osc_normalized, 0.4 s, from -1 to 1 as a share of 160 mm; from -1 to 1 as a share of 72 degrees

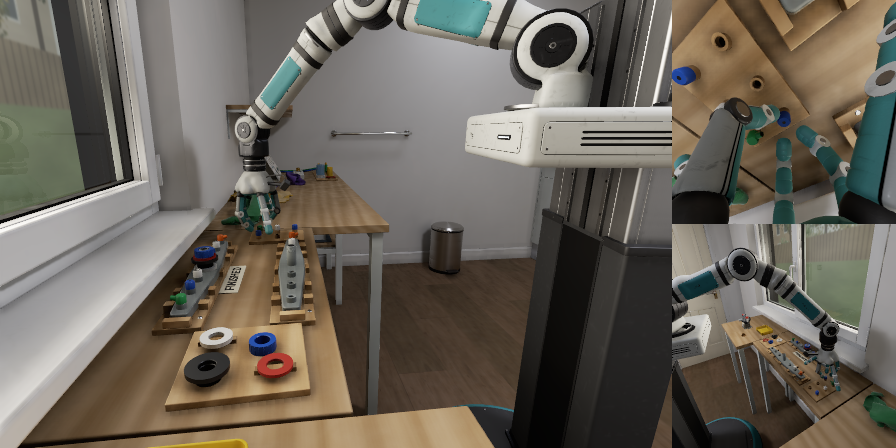R 676 -194 49, 0 0 -100, 98 21 0, 29, tips 0 -21 147, 112 -37 129, 13 18 147, -14 19 146, -110 -36 132. Base. Camera 381 732 300, 8 -96 -25, -100 -9 0

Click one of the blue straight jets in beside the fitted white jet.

[-0.001, 0.002, -0.083, 0.000, 0.000, 0.000, 0.81, 0.000, 0.035, 0.000, 0.000, 0.000, 0.000, -0.018, -0.025, 0.001, 0.017, -0.020, 0.001, 0.000, 0.000, 0.000, 0.000, 0.000, 0.000]
